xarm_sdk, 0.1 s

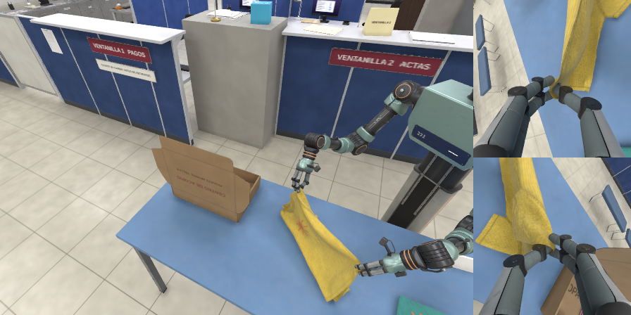R 653 -192 248, 54 40 -74, 83 -12 54, 0, tips 0 -6 145, 12 3 147, -12 0 145. L 654 207 222, 54 -40 -74, -83 -13 -54, 0, tips 0 8 146, 12 -4 148, -12 -1 146. Base. Camera 1208 374 1122, -30 -68 -67, -91 42 -2
right.set_servo_cartesian([653.1, -191.6, 248.0, 143.6, -23.6, 98.1])
right.set_gripper_position(0)
right.move_thumb(0.0, -6.2, 145.4)
right.move_index(11.5, 2.6, 147.4)
right.move_middle(-11.5, 0.5, 145.4)
left.set_servo_cartesian([653.6, 206.6, 222.5, -143.7, -23.6, -97.5])
left.set_gripper_position(0)
left.move_thumb(0.0, 7.7, 145.9)
left.move_index(11.5, -4.3, 147.9)
left.move_middle(-11.5, -0.7, 146.0)
base.move(0.0, 0.0, 0.0)

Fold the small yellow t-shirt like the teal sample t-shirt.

right.set_servo_cartesian([639.0, -191.6, 236.9, 144.2, -23.7, 97.9])
right.set_gripper_position(1)
right.move_thumb(0.0, 25.5, 124.0)
right.move_index(11.5, -24.2, 130.5)
right.move_middle(-11.5, -22.5, 131.5)
left.set_servo_cartesian([640.6, 206.7, 211.4, -144.3, -23.3, -97.3])
left.move_thumb(0.0, -24.2, 124.9)
left.move_index(11.5, 24.7, 131.0)
left.move_middle(-11.5, 21.4, 131.9)
